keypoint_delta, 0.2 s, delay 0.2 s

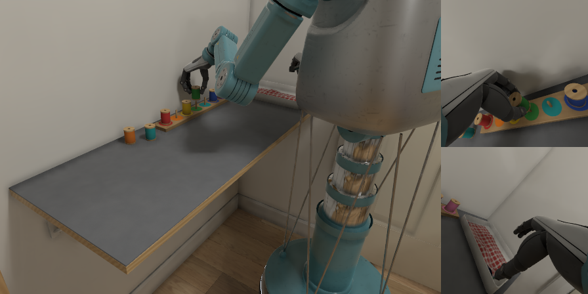R 291 325 1183, -3 86 51, -5 -51 86, 90, tips 16 -5 125, 21 99 125, 4 100 125. L -80 373 1143, 0 99 10, 97 3 -24, 26, tips 15 -24 124, 21 -66 126, 5 -65 125. Base. Camera 461, 1 47 88, 100 -3 0

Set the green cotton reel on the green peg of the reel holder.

R500500500500503496499498504t500500500i500501500m500500500 L502508499483499504511499497t501491498i499507498m500502500 B500500500
